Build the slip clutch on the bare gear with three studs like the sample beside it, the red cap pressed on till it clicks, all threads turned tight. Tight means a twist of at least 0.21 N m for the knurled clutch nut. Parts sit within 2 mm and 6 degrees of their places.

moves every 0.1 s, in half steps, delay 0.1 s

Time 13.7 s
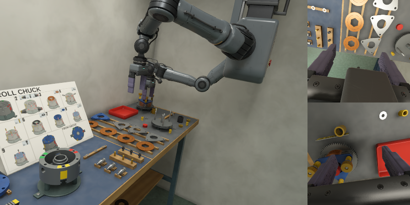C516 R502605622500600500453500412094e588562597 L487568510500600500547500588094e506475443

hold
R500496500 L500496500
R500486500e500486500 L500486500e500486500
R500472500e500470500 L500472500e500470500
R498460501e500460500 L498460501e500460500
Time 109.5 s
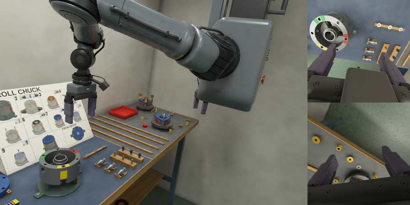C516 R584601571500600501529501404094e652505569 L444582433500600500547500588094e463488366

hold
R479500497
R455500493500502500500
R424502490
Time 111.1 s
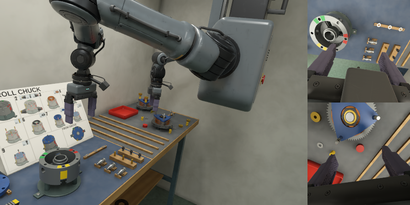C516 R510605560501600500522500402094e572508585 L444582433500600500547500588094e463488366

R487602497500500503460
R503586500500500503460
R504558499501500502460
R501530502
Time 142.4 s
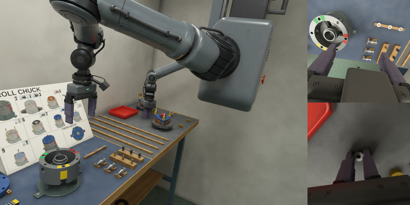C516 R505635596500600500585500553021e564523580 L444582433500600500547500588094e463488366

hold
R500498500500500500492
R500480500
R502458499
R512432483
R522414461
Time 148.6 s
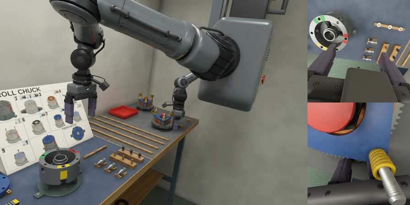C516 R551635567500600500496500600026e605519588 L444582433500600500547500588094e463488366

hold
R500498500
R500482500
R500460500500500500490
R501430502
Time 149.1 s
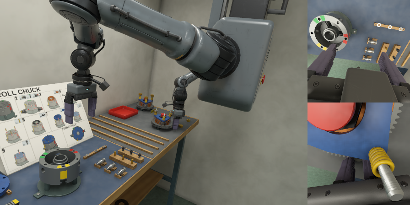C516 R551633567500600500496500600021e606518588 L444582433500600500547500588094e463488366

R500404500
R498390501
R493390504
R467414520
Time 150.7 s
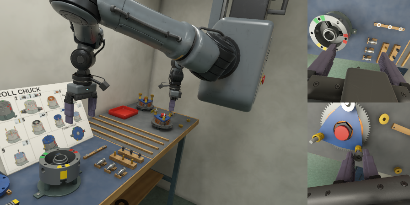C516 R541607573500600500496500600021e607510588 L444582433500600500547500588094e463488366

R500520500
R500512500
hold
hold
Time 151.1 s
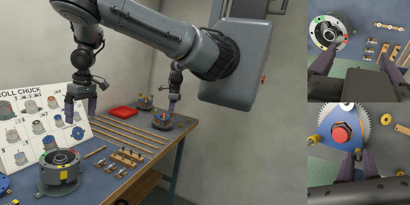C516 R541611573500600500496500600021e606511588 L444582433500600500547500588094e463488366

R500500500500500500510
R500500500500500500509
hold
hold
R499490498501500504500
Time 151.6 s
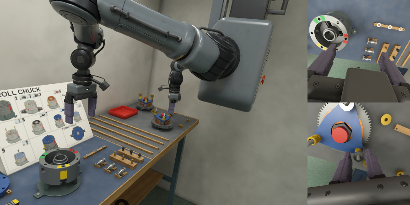C516 R541611573500600500496500600031e606511588 L444582433500600500547500588094e463488366

R497472500502500512500
R497456513504502520500
R500448531506506532500
R509470558507510533500
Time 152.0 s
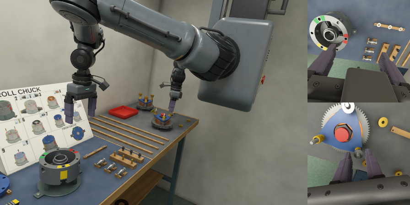C516 R541605574492600502497498600030e613511587 L444582433500600500547500588094e463488366

R518514587506516526500
R523544606505518522500
R525554612505520519500
R528554612505520519500
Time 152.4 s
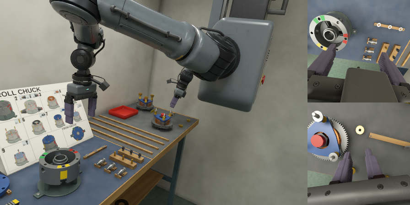C516 R544606592471595508509494599030e632513581 L444582433500600500547500588094e463488366

R527554613508520519500
R528552612508520519500
R526550609508520519500
R522546589507516515504
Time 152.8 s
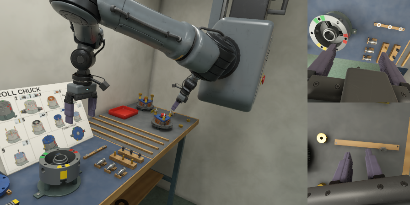C516 R550618616460590518525492597030e635514580 L444582433500600500547500588094e463488366

R513542557505510509500
R505530527504504505500
R501516507
hold
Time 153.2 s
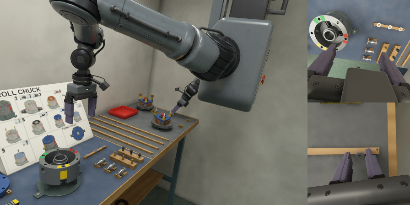C516 R553626630455586525533490594034e631515582 L444582433500600500547500588094e463488366

hold
hold
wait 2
R502494499501504510500
R503492497502508524500
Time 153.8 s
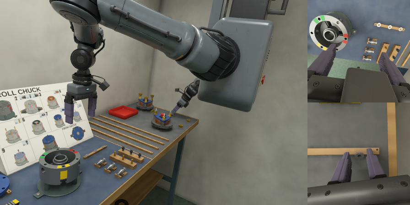C516 R553627630455586525533490594034e631516582 L444582433500600500547500588094e463488366

R509504498507510536500
R510512497510512546500
R512512495510512546500
R510508497509510539500
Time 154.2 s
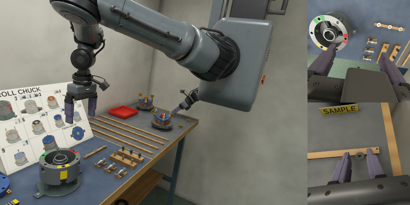C516 R554627630437571532542496591034e634516580 L444582433500600500547500588094e463488366

R506504498508506525500
R502502499505502512500
hold
R500500500500500500500
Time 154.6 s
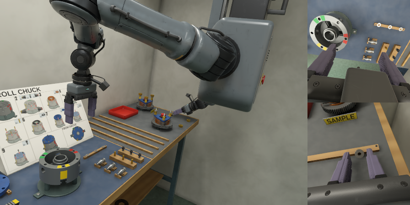C516 R556628629427556539547500588034e629521582 L444582433500600500547500588094e463488366

hold
hold
R489508506e494510499
R481514511e488518502
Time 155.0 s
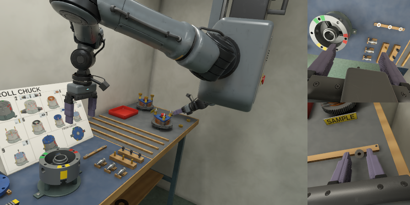C516 R556628629427556539547500588034e629521582 L444582433500600500547500588094e463488366

R481516508e484516503
R485510507500500500481
R494506505
hold
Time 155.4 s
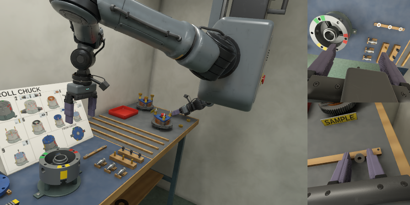C516 R552631631426556539547500588034e626524583 L444582433500600500547500588094e463488366

hold
R498500501
hold
R500498500499500498500
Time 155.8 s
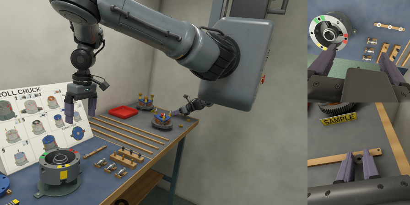C516 R552631631427556539547500588021e626524583 L444582433500600500547500588094e463488366

R500486500495500491500
R503470500490500482490
R503456497484500472500
R505450491479500463500
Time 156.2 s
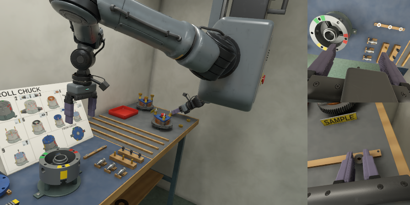C516 R552628631431562537547500588021e630520582 L444582433500600500547500588094e463488366

R501446476477500457500
R489446446477500457500
R476450415479500463500
R469462393484500472500
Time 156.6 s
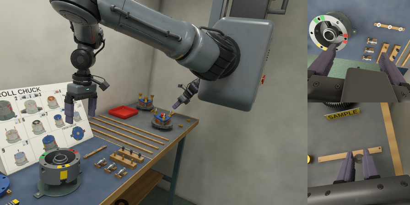C516 R552617625453584525547500588021e638512579 L444582433500600500547500588094e463488366

R462470383488500479500
R458474381490500482500
R457476380490500482500
R457476380490500482500
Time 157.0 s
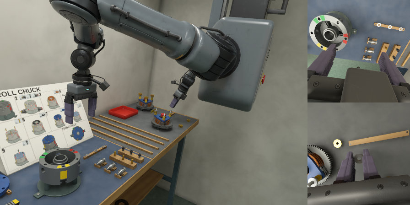C516 R544609601468593517547500588021e633512581 L444582433500600500547500588094e463488366

R457476380490500482500
R457476380490500482500e397506529
R457476380489500481500e383506525
R460480383489500481500e375496518
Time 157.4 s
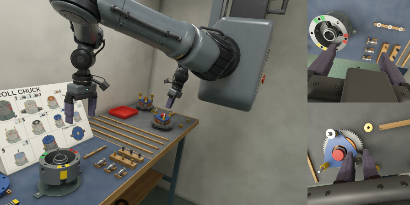C516 R536604575481598510547500588021e616515587 L444582433500600500547500588094e463488367

R467494395488500479500e374484508
R480512436489500481500e403484500
R494526471490500482500e443490498
R501520489e472496497
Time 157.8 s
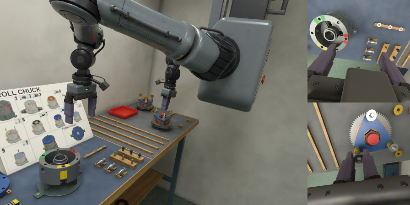C516 R529602555496600503547500588021e592513588 L444582433500600500547500588094e463488366

R500506497497500497500
hold
hold
R500508500
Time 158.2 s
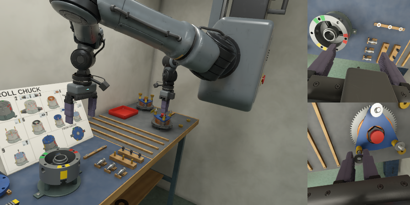C516 R529604553500600500547500588021e588512588 L444582433500600500547500588094e463488366

R500516500
R500518500
R500518500
R502520499
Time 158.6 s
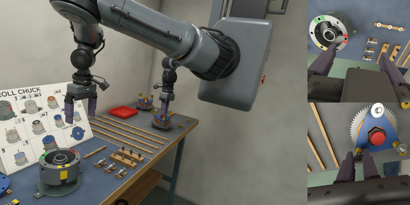C516 R529607553500600500547500588021e588513588 L444582433500600500547500588094e463488366

R502522499
R500514500
hold
hold
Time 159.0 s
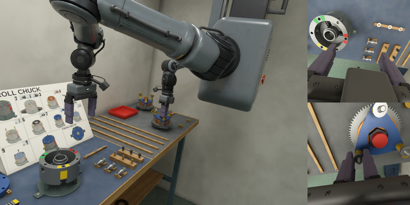C516 R529611553500600500547500588021e587515588 L444582433500600500547500588094e463488366

R500500500500500500510
hold
hold
hold
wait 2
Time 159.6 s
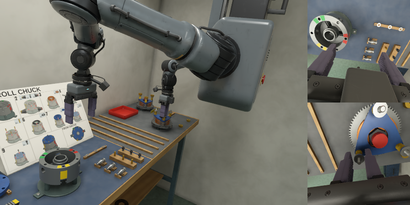C516 R529611553500600500547500588031e587515588 L444582433500600500547500588094e463488366

R500488500
R500468500e504480502
R515456511500496500500e522462505
R540456532500488500500e558468504
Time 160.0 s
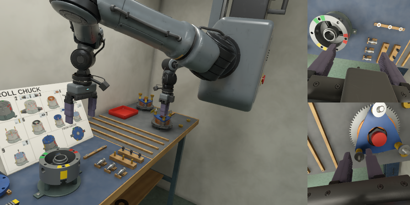C516 R529608553500600500547500588031e588513588 L444582433500600500547500588094e463488366

R567478549500480500500e592490504
R583516559500476500500e607506497
R589542564500474500500
R589548566500472500500
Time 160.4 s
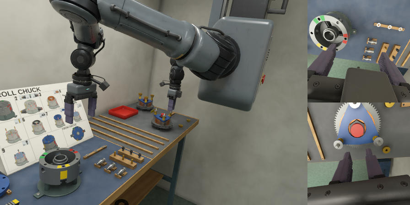C516 R542604563500600500534500594031e605510588 L444582433500600500547500588094e463488366

R581558560500474500500
R565578547500480500500
R540582529500486500509
R519566513
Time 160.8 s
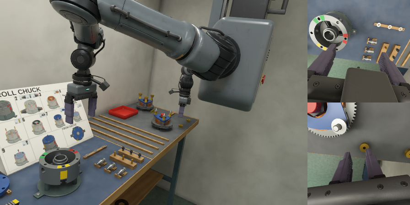C516 R559618576500600499517501599031e623513585 L445582433500600500547500588094e463488366

R504540505
R501516502
hold
hold
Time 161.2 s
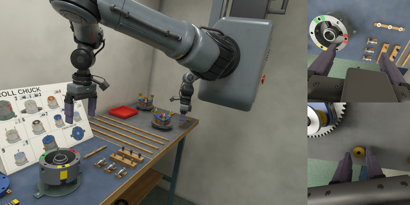C516 R562628577500600499514501599038e622515585 L444582433500600500547500588094e463488366

hold
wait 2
R499514498
R499528498
R500532500
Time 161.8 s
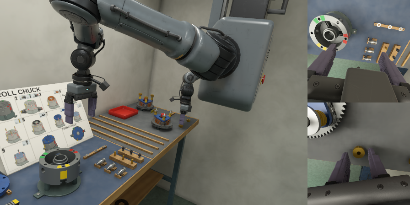C516 R562629577500600499514501599040e621516585 L444582433500600500547500588094e463488366

R500528500501500502481
R500518500
hold
hold
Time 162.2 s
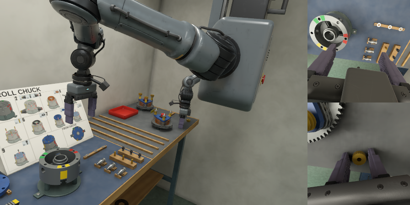C516 R562634577500600500514500599040e619517586 L444582433500600500547500588094e463488366

hold
hold
R500496500
R500480500
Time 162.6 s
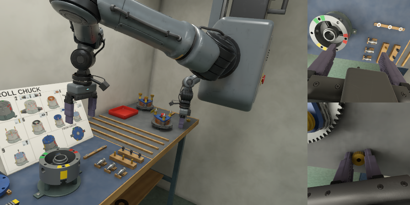C516 R562634577500600500514500599027e619517586 L444582433500600500547500588094e463488366

R500458500500498500490
R498430501500494500500
R492410499499484498500
R482420497500456497500
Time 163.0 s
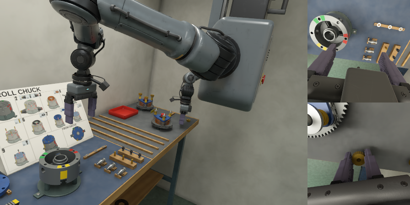C516 R562625577499600500512500599027e623515585 L444582433500600500547500588094e463488366

R471442496502430499500
R464460491500416500500
R464466491500412500500
R464468494500412500500
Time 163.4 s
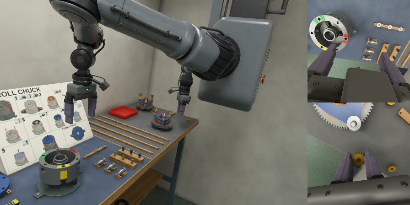C516 R556611576500600500466500594027e623513585 L444582433500600500547500588094e463488366

R464468494500412500500e465488511
R464470494500412500500e465484511
R462470492500412500500
R465474493499416498500
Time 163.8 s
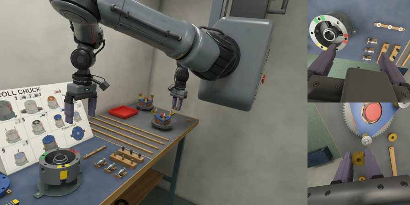C516 R548604575499600500415499552027e616511587 L444582433500600500547500588094e463488367

R468482493499424498500
R479504497500448500500
R492526499500476500500
R499522498500492500500
